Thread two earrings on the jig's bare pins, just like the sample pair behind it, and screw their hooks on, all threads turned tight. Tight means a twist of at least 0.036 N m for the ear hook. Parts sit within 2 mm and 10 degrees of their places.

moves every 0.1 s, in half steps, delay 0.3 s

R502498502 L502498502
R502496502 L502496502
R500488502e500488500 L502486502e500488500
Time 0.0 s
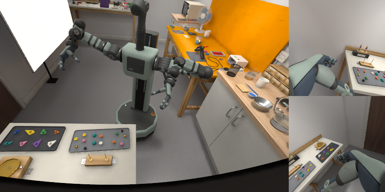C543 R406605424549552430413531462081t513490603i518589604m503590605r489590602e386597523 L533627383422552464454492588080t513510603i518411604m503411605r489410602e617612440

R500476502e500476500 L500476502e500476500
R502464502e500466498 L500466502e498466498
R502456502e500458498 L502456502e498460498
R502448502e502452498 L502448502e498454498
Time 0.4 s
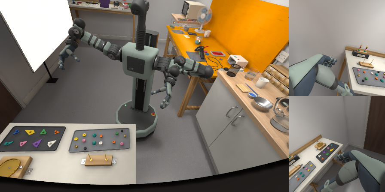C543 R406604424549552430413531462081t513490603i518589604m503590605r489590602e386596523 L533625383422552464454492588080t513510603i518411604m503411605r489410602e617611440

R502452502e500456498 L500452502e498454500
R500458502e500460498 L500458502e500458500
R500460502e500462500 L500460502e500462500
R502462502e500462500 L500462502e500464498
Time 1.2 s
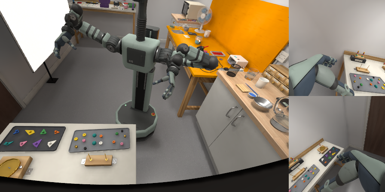C543 R406585424549552430413531462081t513490603i518589604m503590605r489590602e387578522 L533607383422552464454492588080t513510603i518411604m503411605r489410602e616593440

R500458502e498460498 L500458502e500460498
R500458502e500458500 L502456502e500458500
R502458502e500460500 L502458502e500458500
R502460502e500460500 L502462502e500460500
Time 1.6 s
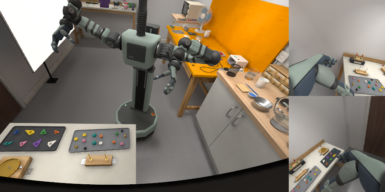C543 R406577424549552430413531462081t513490603i518589604m503590605r489590602e387570522 L533598383422552464454492588080t513510603i518411604m503411605r489410602e616585440

R502460502e500460500 L502460502e500460500
R502458502e500460500 L500458502e500460498
R500462502e498462500 L500460502e498462498
R500466502e498464500 L502464502e500462500
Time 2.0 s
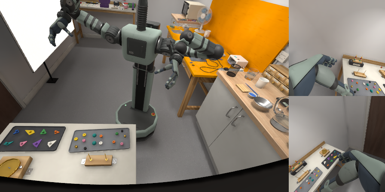C543 R406568424549552430413531462081t513490603i518589604m503590605r489590602e387561522 L533589383422552464454492588080t513510603i518411604m503411605r489410602e616576440

R502474502e496470501 L502474502e502468502
R502484502e498482500 L501484504e502480500
hold
hold
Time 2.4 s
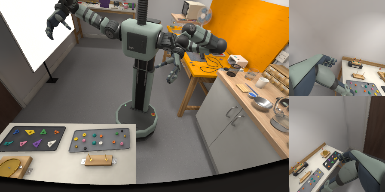C543 R406560424549552431413531462081t513490603i518589604m503590605r489590602e386552522 L533581383422552464454492588080t513510603i518411604m503411605r489410602e616567440

L500498500
hold
hold
B502501503
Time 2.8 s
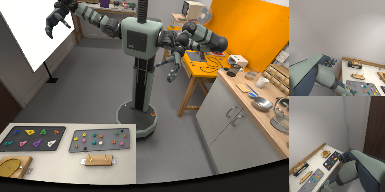C543 R406559424549552430413531462081t513490603i518589604m503590605r489590602e386550522 L533580383422552464454492588080t513510603i518411604m503411605r489410602e617565440

B510502513
B522505528
B533509544
B541512555
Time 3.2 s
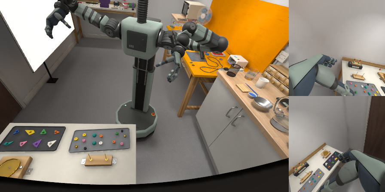C543 R406559423550552431413531461081t513490603i518589604m503590605r489590602e386550522 L533580383423552464453492588080t513510603i518411604m503411605r489410602e617565440

R505502487 B547513562
B550514566
B549515566
B545513560
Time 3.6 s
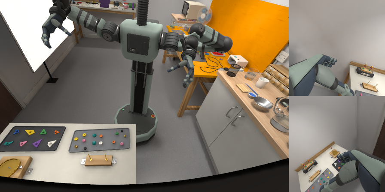C543 R419559393559552438420531449081t513490603i518589604m503590605r489590602e385550493 L550580371429552453441492581080t513510603i518411604m503411605r489410602e624565440

B539511552
B530508541
B518505525
B508502510
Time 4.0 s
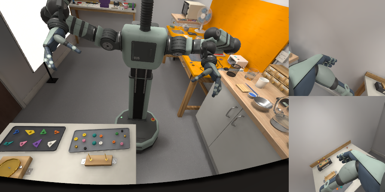C543 R443559355570553451431531435081t513490603i518589604m503590605r489590602e390550447 L576581359439552441427492568080t513510603i518411604m503411605r489410602e635565441

hold
hold
hold
hold
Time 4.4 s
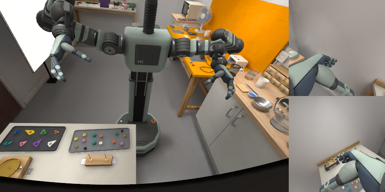C543 R453559344573553456435531430081t513490603i518589604m503590605r489590602e396550428 L586581357443552437423492563080t513510603i518411604m503411605r489410602e640565443

hold
hold
hold
hold
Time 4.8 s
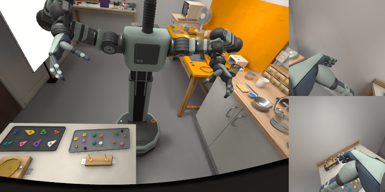C543 R452559345573552456435531430081t513490603i518589604m503590605r489590602e396550428 L585580357443552437423492563080t513510603i518411604m503411605r489410602e640565443

hold
hold
Ri499500500m500494500r500499500
Ri497500500m500472495r500483501
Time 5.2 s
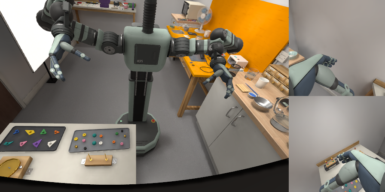C543 R453559345573552456435531430081t513490603i518589604m503590605r489590602e396550428 L585580357443552437423492563080t513510603i518411604m503411605r489410602e640565443

Ri496500500m501453477r501456489
Ri496500500m502456463r502447464
Rm502474466r502463455
Rr501486465
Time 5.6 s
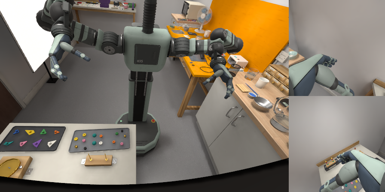C543 R453559345573552456435531430078t513490603i516589604m503572604r489580603e396550428 L585580357443552437423492563080t513510603i518411604m503411605r489410602e640565443

Rm500498493
Rm500499495r500500495
R500502502t500501501i500498501m500500496r500500498
R499512504501500504500t500505501i500495501
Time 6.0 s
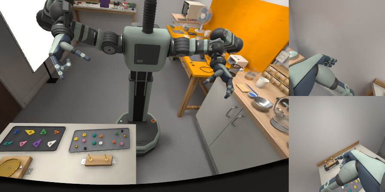C543 R453559345573552456435531430060t513489603i513588604m505537567r491534559e396550428 L585580357443552437423492563080t513510603i518411604m503411605r489410602e640565443

R499528504504500509500t500508501i500492498
R499552506507498516500t500510497i500490493
R497572505508498522500t500510494i500490489
R497582505509498526500i500490488
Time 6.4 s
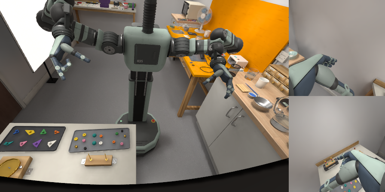C543 R452561345572554456435530431056t513491604i513584605m505536563r491534556e396550428 L585580357443552437423492563080t513510603i518411604m503411605r489410602e640565443

R496590507510498529500i500491492
R496594507510498529500i501490496
R496592507510498529500t499495491i501491499
R496592507510498529500t499499488i501495500e520480471
